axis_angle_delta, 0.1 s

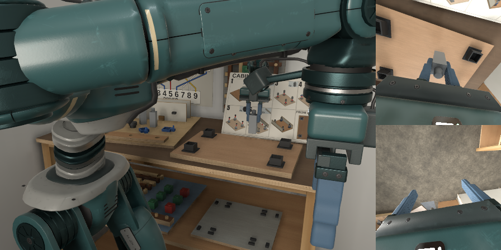R 502 -264 273, 0 0 -100, 0 100 0, 110. L 278 613 125, -1 -1 -100, 100 0 -1, 29. Base. Camera 478 -619 462, -35 89 -29, 93 36 0

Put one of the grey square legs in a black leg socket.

right position: 0.0 0.0 0.0
left position: 6.6 0.1 0.0; rotation: 0.08 -0.10 -0.99 2.5; gripper: 2.0
base: 0.0 0.0 0.0
